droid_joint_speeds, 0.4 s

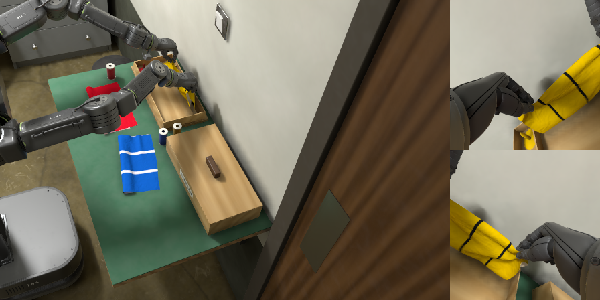R joints 99 7 -114 57 -124 46 -106, 747 -24 122, 32 0 -95, 95 1 32, 0, tips 14 35 106, 21 43 106, 7 42 106, -8 36 47, -18 35 43. L joints 105 25 -122 70 56 -38 74, 744 156 122, 32 1 -95, -95 -1 -32, 0, tips 13 -30 105, 20 -40 105, 6 -39 105, -8 -36 47, -18 -35 42. Torso joints 620. Base. Camera 229 -1163 1335, 33 53 -78, 91 -41 11

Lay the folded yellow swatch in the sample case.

[-0.08, 0.18, -0.09, 0.56, -0.26, 0.17, 0.43, 1.00, 0.000, 0.000, 0.000, 0.000, 0.000, 0.000, 0.000, 0.000, 0.000, 0.000, 0.000, 0.000, 0.000, 0.000, 0.000, -0.08, 0.18, -0.08, 0.49, -0.34, -0.16, 0.41, 1.00, 0.000, 0.000, 0.000, 0.000, 0.000, 0.000, 0.000, 0.000, 0.000, 0.000, 0.000, 0.000, 0.000, 0.000, 0.000, -0.003, 0.000, 0.000, 0.000]
